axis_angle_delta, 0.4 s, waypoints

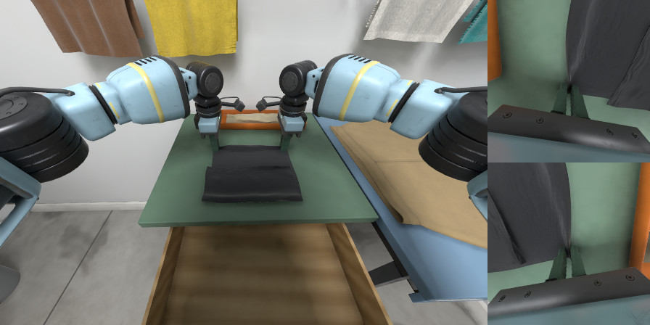R 660 -133 813, -1 0 -100, 100 1 -1, 10. L 657 92 814, 1 -1 -100, -100 0 -1, 9. Base. Head 0 45. Camera 240 0 1156, 71 0 -71, 0 -100 0

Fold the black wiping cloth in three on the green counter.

right position: -0.2 -0.1 -0.4; rotation: 0.52 0.63 -0.58 0.1; gripper: 0.0
left position: -0.2 0.0 -0.3; rotation: 0.10 0.05 -0.99 0.1; gripper: 0.6
base: 0.0 0.0 0.0
head: -0.1 -0.2
